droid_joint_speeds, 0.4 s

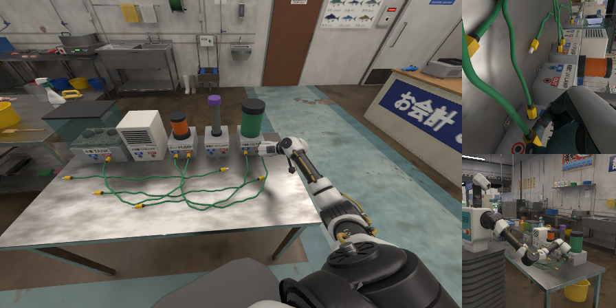R joints 18 43 84 76 -55 -102, 575 -444 82, 70 -21 -68, 29 96 0, 5, tips 15 32 124, 16 59 125, 7 45 62, -10 43 56, -22 42 51. Torso joints 354. Base. Head -24 42. Camera 83 -40 659, 66 -30 -69, -41 -91 1

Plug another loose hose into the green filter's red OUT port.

[0.18, -0.19, -0.26, -0.23, -0.18, 0.11, 1.00, 0.000, 0.000, 0.000, 0.000, 0.000, 0.000, 0.000, 0.000, 0.000, 0.000, 0.000, 0.000, 0.000, 0.000, 0.000, 0.000, 0.000, 0.000, 0.000, 0.00, 0.00]
